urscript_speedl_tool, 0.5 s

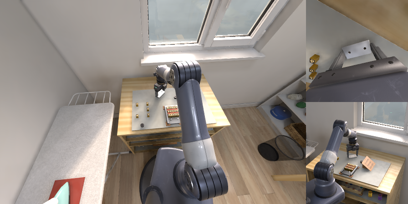R 60 689 576, 0 100 -1, 66 1 75, 80. Base. Head 15 55. Camera 724, 0 82 57, 100 0 0

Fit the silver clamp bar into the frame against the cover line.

speedl(in_tool([-0.117, -0.063, -0.069, 0.00, 0.00, 0.38]), a=5)
rq_move(91)
set_base([0.000, 0.000, 0.000])
set_head([0.00, 0.00])
